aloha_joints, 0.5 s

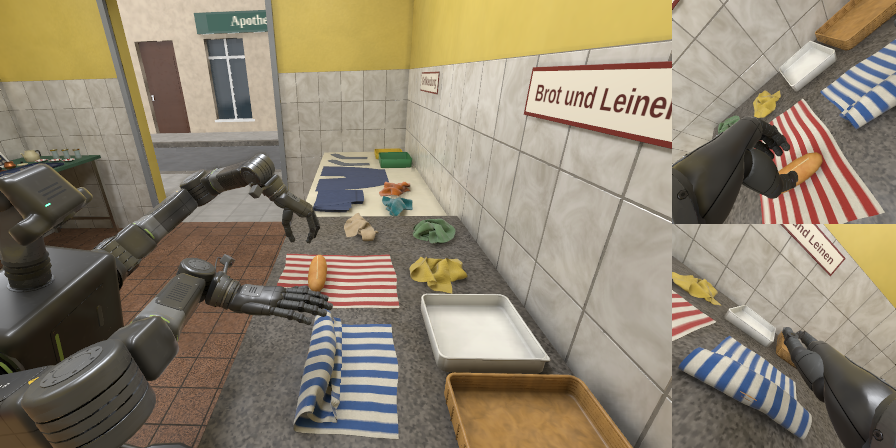R joints 120 15 -98 113 -137 96 -76, 543 9 118, 47 -5 -88, 88 -9 47, 29, tips 58 103 74, 27 143 97, 5 151 104, -18 144 99, -39 119 89. L joints -44 121 79 98 90 -76 35, 549 301 183, 0 0 -100, -100 9 0, 32, tips 15 -23 124, 21 -70 125, 4 -70 125, -13 -71 122, -28 -73 110. Torso joints 171. Base. Camera 635 -550 604, 2 91 -41, 100 -3 -3
[-0.768, 2.103, 1.384, 1.717, 1.569, -1.334, 0.606, 0.33, 0.015, -0.023, 0.124, 0.021, -0.070, 0.125, 0.004, -0.070, 0.125, -0.013, -0.071, 0.122, -0.028, -0.073, 0.110, 2.101, 0.260, -1.709, 1.972, -2.383, 1.674, -1.334, 0.30, 0.058, 0.103, 0.074, 0.027, 0.143, 0.097, 0.005, 0.151, 0.104, -0.018, 0.144, 0.099, -0.039, 0.119, 0.089, 0.171, 0.000, 0.000, 0.000]

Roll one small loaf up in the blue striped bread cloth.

[-0.768, 2.104, 1.384, 1.717, 1.569, -1.334, 0.605, 0.33, 0.015, -0.023, 0.124, 0.021, -0.070, 0.125, 0.004, -0.070, 0.125, -0.013, -0.071, 0.122, -0.028, -0.073, 0.110, 2.017, 0.221, -1.792, 1.987, -2.481, 1.683, -1.239, 0.31, 0.055, 0.104, 0.074, 0.027, 0.143, 0.096, 0.004, 0.154, 0.102, -0.018, 0.145, 0.097, -0.040, 0.123, 0.085, 0.170, 0.000, 0.000, 0.000]
